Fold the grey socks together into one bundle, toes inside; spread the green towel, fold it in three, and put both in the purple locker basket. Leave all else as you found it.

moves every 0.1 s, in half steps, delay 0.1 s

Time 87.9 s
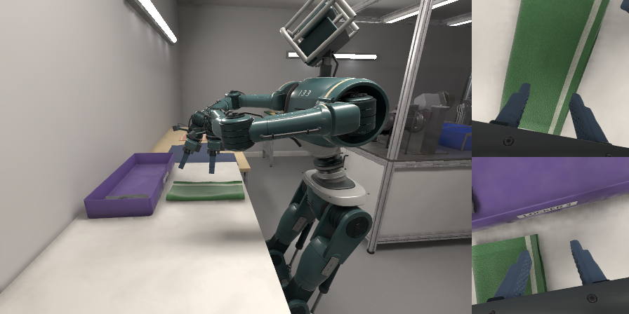C517 R438585485458591496489500599054e494519554 L475583467492600498489501599054e498530395

R488504450503522498500 L604520565500514490500
R503502508504500499500 L484498487497498502500
hold
hold
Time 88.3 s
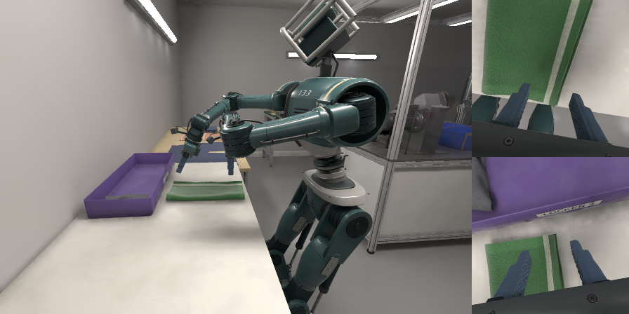C517 R438587483456589489481502598054e494521555 L483586469496600502486497599054e499533394

hold
hold
R498500501502508499500 L516504506497504499500
R494500499503514498500 L537508516496508498500
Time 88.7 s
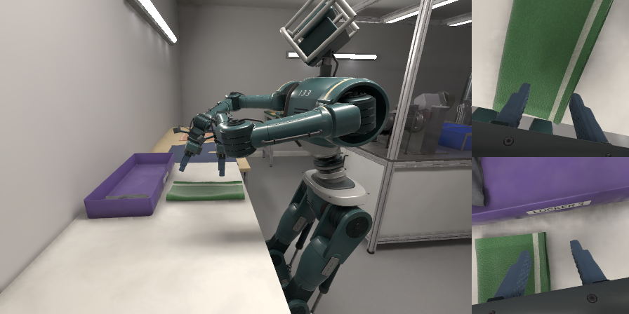C517 R438587483456589490482502598054e494521554 L483586469496600501487498599054e499533394

R491498490504520495500 L559510530497512495500
R491500480504520495500 L563512532497512495500
R493502468503514498500 L551510533
R496504466 L530506530
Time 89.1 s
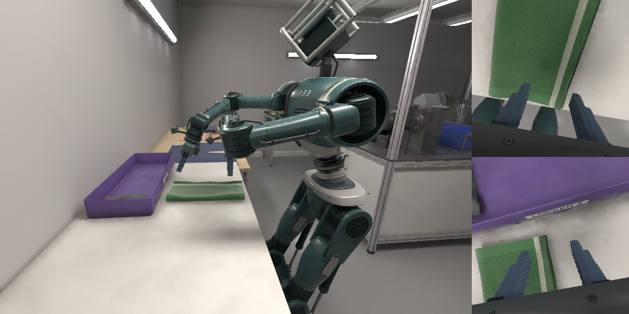C517 R436587480458591497493500600054e491521549 L493588474499600499494500600054e499535399

R500502478 L514502517
hold
R500500500 L500500500
hold
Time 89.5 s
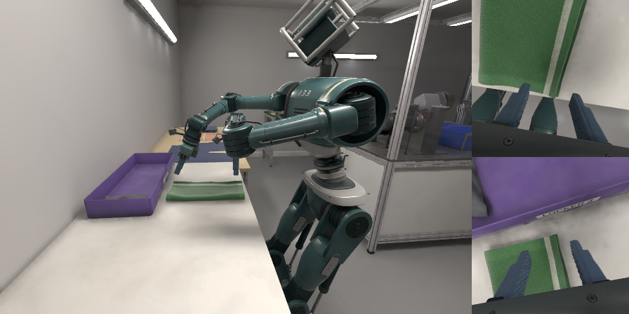C517 R436587476458591499496499600054e489521544 L498589478499600499495501600054e499536403

R500504500 L500504500
R499516498 L500514500
R498528497500498500500 L501528502
R498544497 L503544501500498500500e504516502
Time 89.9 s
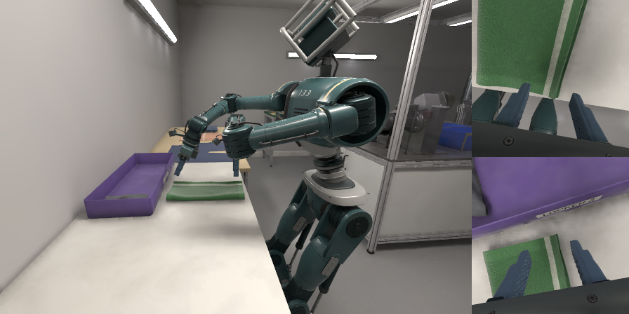C517 R436590475458591499495500600054e489523543 L498592478499600499495501600054e500538403

R498554497500496500500e499520491 L504554502e506520501
R499552496 L503552501500498500500
R499542498 L503544501500498500500
R500534500 L503536501
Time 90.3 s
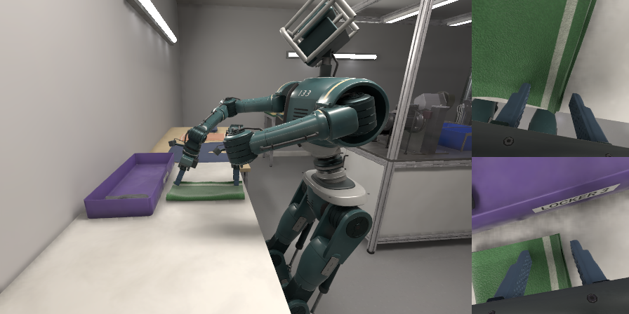C517 R435601475458591498494499600054e488528541 L498602479500600499493501600054e501543404

R500528500 L500528500
R502518499 L500516500
hold
R501510502
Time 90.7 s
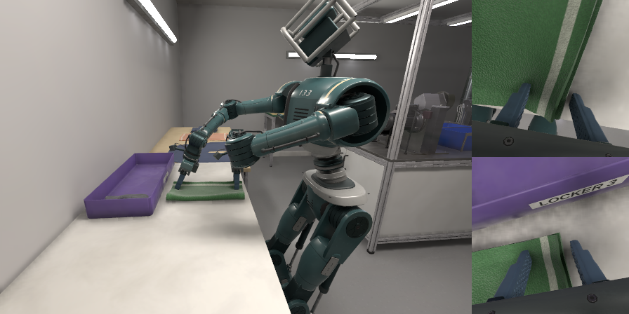C517 R435603475457590497494500600053e489530541 L498605479499600498493502600054e502544404

hold
R501510502502498499460 L500510500502500499460
R501510502502500499460 L500510500502500499460
R501510502502500499460 L500510500503500498460
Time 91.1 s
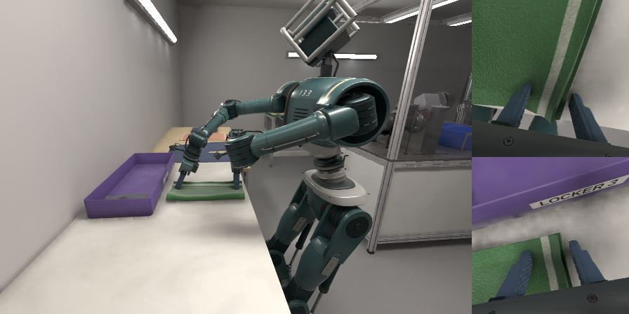C517 R435603474457590496493501600042e489530541 L498605478499600498493502600044e502544405

R501510504503500498490 L501510502504500499490
R500510507503500498490 L501510502503500501490
R501508504503500498490 L501510502502500499490
R501510504502500499490 L501510502503500498490
